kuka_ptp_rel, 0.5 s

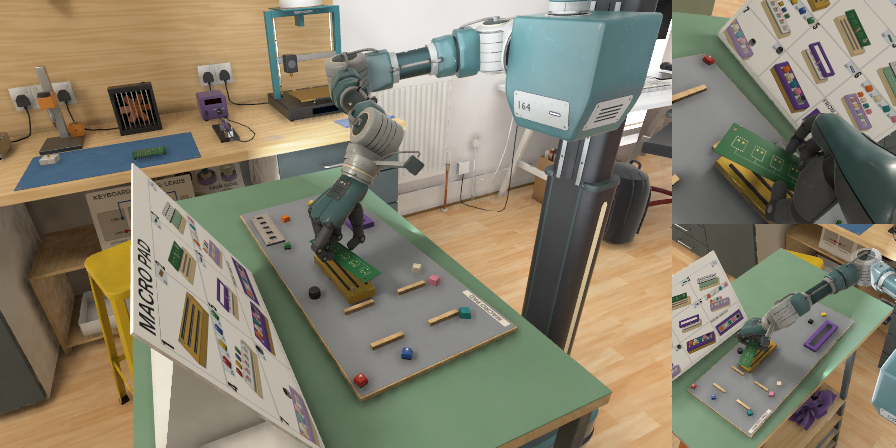R joints 82 27 -94 101 45 -66 69, 577 43 72, 3 1 -100, 96 27 4, 22, tips 16 21 106, 17 72 107, 6 45 65, -10 42 58, -21 41 53. Torso joints 706. Base. Camera 846 636 501, -36 -80 -49, -90 44 -6

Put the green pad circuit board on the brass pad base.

PTP_REL {A1 -0.98, A2 1.89, A3 -0.34, A4 1.07, A5 -2.07, A6 -7.87, A7 11.37}
GRIP(7.2)
SET_torso({t1 1.2})
